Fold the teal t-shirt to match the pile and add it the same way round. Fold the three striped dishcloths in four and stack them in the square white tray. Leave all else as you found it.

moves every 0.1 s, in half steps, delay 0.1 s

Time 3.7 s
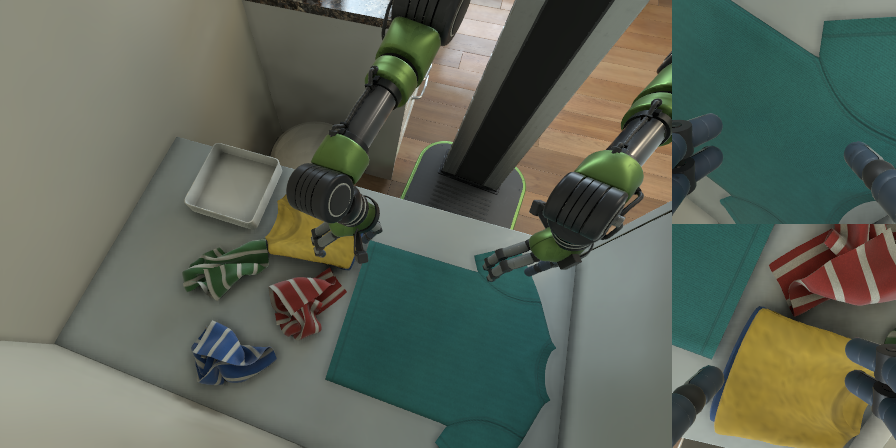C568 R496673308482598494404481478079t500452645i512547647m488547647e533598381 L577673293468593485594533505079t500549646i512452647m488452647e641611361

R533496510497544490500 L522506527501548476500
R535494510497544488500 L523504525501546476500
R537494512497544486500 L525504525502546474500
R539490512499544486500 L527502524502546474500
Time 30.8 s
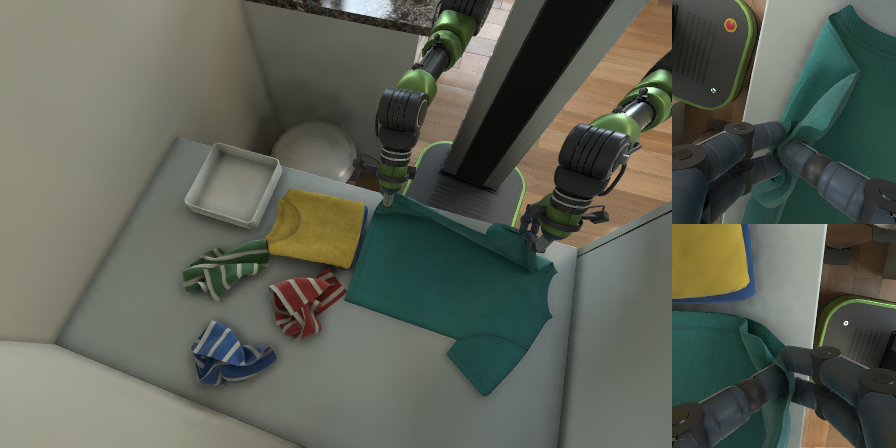C568 R522693345500600503518497598000t500495641i512506644m488507643e566642435 L595684316501600505484505401000t500506641i512492644m488493644e664643382

R512508529490500501500 L519512553484490503500
R510510527490500501500 L519514553486488503500
R509512525492500500500 L519516547486488501500
R507510524492500502500 L517516543488490501500
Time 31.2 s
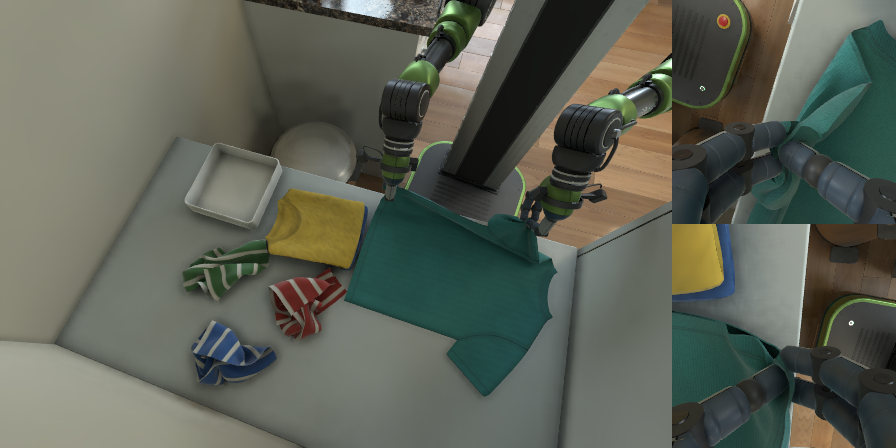C568 R524694349500600498518502598000t500495641i512506644m488507643e570641442 L598686324500600497490497401000t500506641i512492644m488493644e672642387

R507508520 L514516533490494501500
R505506514 L509512523494496500500
R502504508498500500500
R502502504498500500500
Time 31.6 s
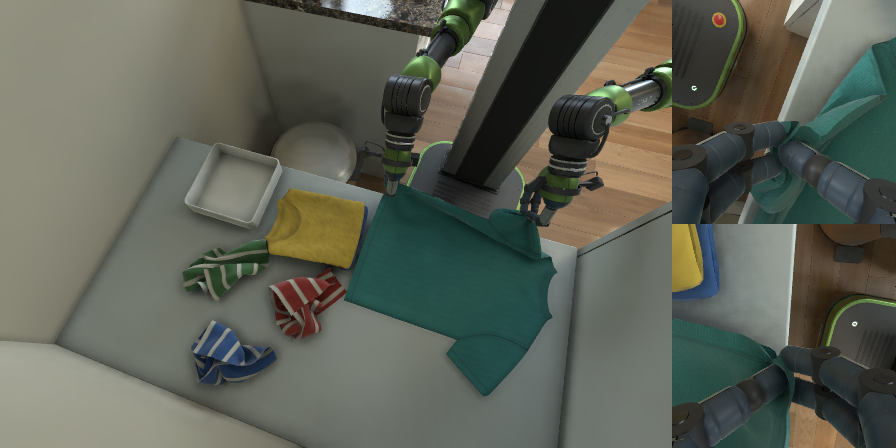C568 R524695352499600495518505598000t500495641i512506644m488507643e573640446 L600688329500600492494492401000t500506641i512492644m488493644e678641388

hold
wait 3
R500498502
hold
L502502506498498502500
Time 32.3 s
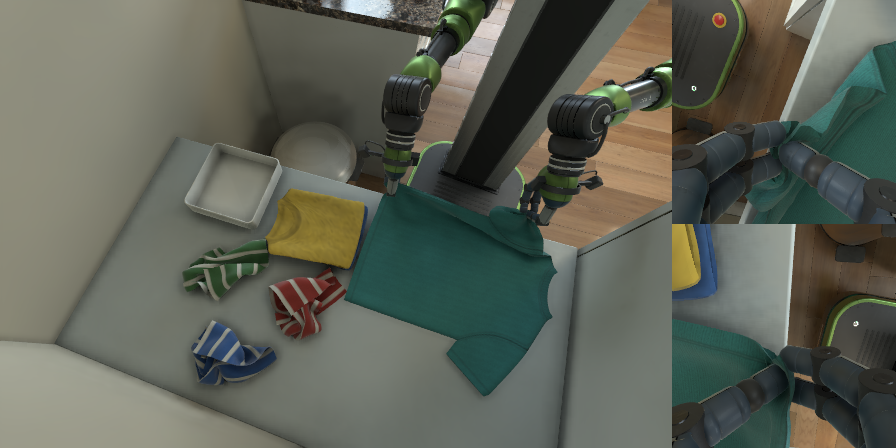C568 R525696352499600495518505598000t500495641i512506644m488507643e573640446 L600688329500600492494492401000t500506641i512492644m488493644e679641388

L505506516496496500500
L509512525496494500500
L512516533496492500500
L514520539496492500500
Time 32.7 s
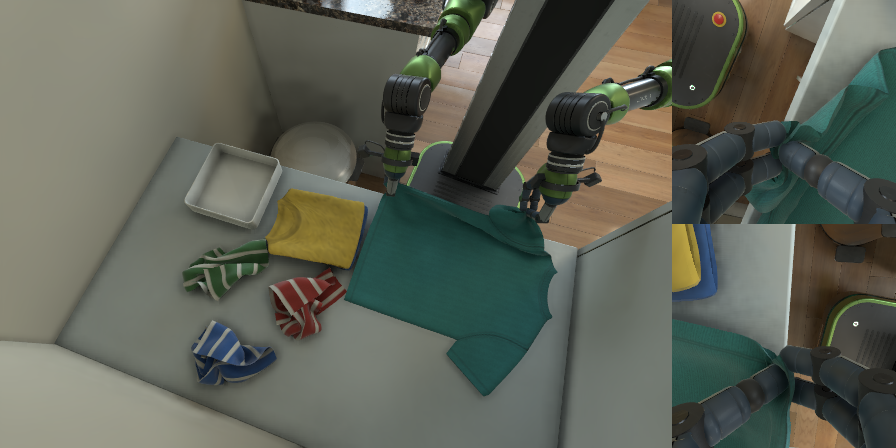C568 R524696352499600495518505598000t500495641i512506644m488507643e573640446 L601689331500600490496490401000t500506641i512492644m488493644e680641388

L514522541494492500500
L514522541494492500500
L514520537494492500500
L510514529
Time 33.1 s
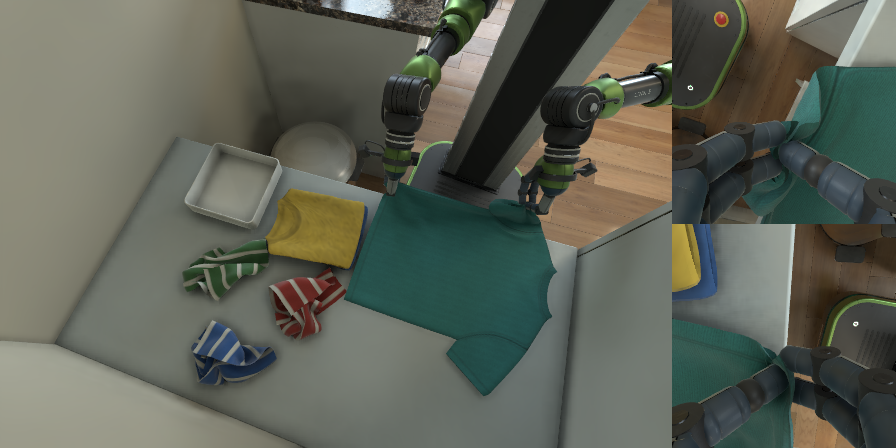C568 R524696352499600495518505598000t500495641i512506644m488507643e573640446 L603693337500599487500487401000t500506641i512492644m488493644e685640387

L507508518498496500500
hold
hold
hold
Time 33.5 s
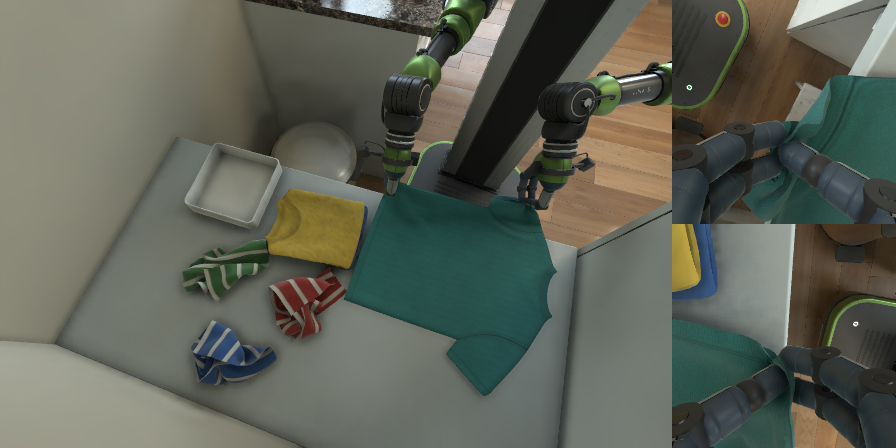C568 R524696352499600495518505598000t500495641i512506644m488507643e573640446 L604694340500599486503486401000t500506641i512493644m488493644e687639386

hold
L500496502502500500500
R500498500502500500500 L500492500502502500500
R500496498504500500500 L500486496504504500500
R500494496506500500500 L497480490506506500500
R500494494508500498500 L495476484510508497500
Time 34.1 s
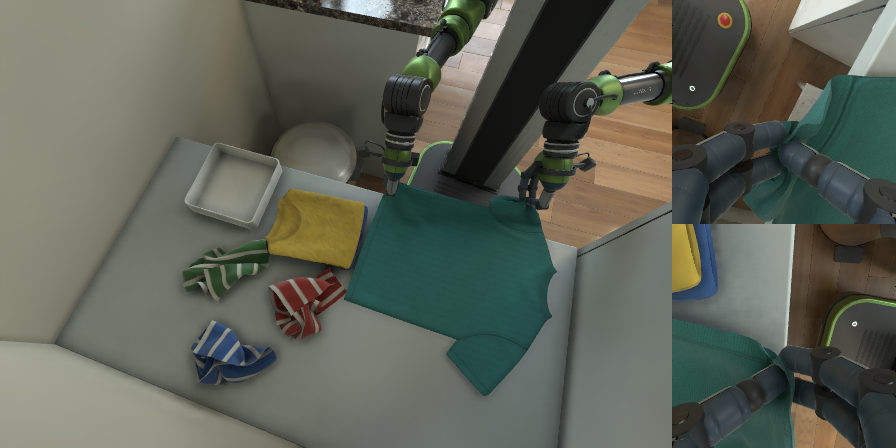C568 R524695352499600496518504598000t500495641i512506644m488507643e573640446 L604693340500599488502488401000t500506641i512493644m488493644e686639387

R498494492510500497500 L493472478512510497500
R497494488510500497500 L490474471514512497500
R495496486512500497500 L488474465514512497500
R495496484512500497500 L486476459514512497500
